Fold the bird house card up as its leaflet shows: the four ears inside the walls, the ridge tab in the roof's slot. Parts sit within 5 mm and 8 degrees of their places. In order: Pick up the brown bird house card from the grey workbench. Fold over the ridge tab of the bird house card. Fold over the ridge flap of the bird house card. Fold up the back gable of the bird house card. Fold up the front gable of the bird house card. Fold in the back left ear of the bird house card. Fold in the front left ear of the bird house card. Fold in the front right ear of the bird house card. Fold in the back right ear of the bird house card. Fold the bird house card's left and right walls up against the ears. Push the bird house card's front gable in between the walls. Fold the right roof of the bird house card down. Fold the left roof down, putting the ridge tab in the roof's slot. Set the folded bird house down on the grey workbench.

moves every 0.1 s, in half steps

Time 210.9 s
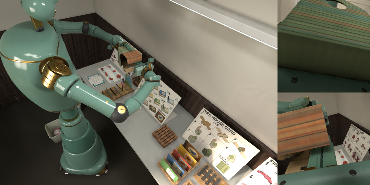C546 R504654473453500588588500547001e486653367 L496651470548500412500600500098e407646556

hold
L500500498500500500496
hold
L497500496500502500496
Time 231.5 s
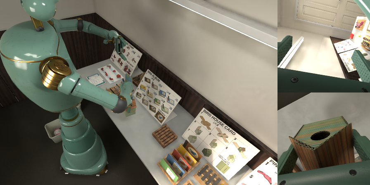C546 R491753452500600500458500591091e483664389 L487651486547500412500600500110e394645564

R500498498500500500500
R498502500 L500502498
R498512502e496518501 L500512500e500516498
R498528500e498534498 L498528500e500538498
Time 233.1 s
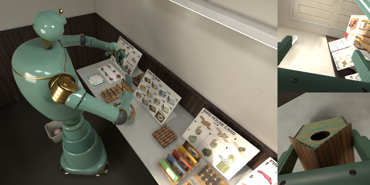C546 R491777452500600500458500591091e484690388 L487675486547500412499600500110e394676563

hold
hold
R500526500
R500548502 L500500500
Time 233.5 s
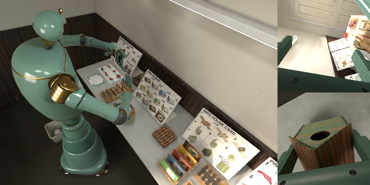C546 R491777452500600500458500591091e483691388 L487675486547500412500600500110e394676563

R498542500
R500522500
R500512500
R498508500
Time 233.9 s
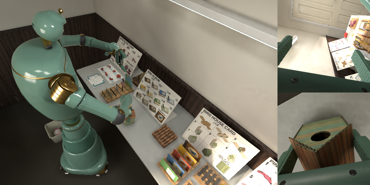C546 R491785452500600500458500591091e481694391 L487675486547500412500600500110e394676563

hold
hold
hold
R500504500
R500506500
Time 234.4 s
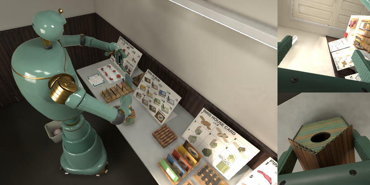C546 R491786452500600500458500591091e481694391 L487675486547500412500600500110e394676563

hold
hold
hold
R500504500
R500506500
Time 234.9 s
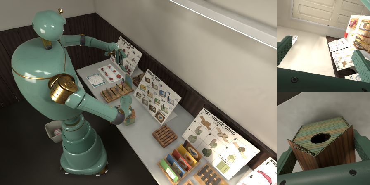C546 R491786452500600500458500591091e480695391 L487675486547500412500600500110e394676563

hold
hold
hold
R500504498
R500506498
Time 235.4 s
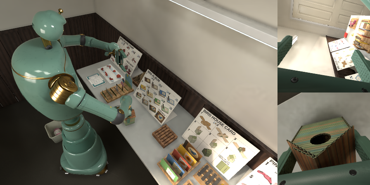C546 R491787452500600500458500591091e480695391 L487675486547500412500600500110e394676563

hold
hold
hold
R500502500500500500519
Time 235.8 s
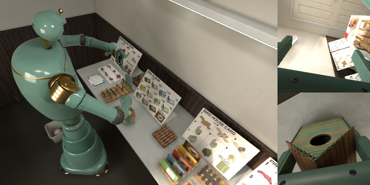C546 R491788452500600500458500591092e480695391 L487675486547500412500600500110e394676563

hold
hold
R498498500
R498496500
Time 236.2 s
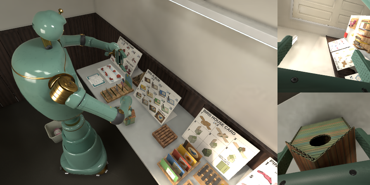C546 R490788452500600500458500591110e480695392 L487675486547500412500600500110e394676563

R500494498
R500484498
R500470498
R500448500
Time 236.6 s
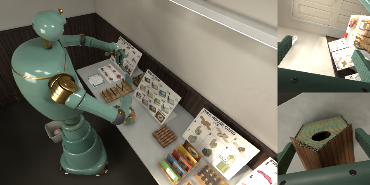C546 R491783452500600500458500591110e481694390 L487675486547500412500600500110e394676563

R500428500
R500414498
R498408498
R498412498
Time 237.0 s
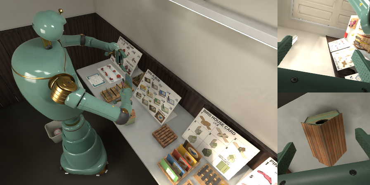C546 R491765452501600501458500591110e487685385 L487675486547500412500600500110e394676563

R498420498498500502500
R498442500
R500472500
hold
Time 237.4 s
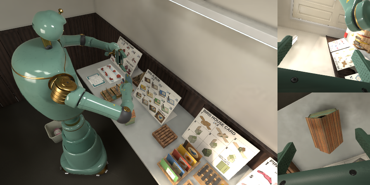C546 R491755452500600500458500591110e490679383 L487675486547500412500600500110e394676563

hold
hold
hold
hold
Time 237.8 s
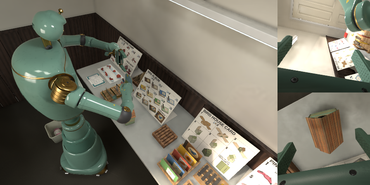C546 R491755452500600500458500591110e490679383 L487675486547500412500600500110e394676563

hold
hold
hold
hold
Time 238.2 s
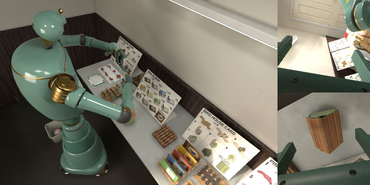C546 R491755452500600500458500591110e490679383 L487675486547500412500600500110e394676563

done
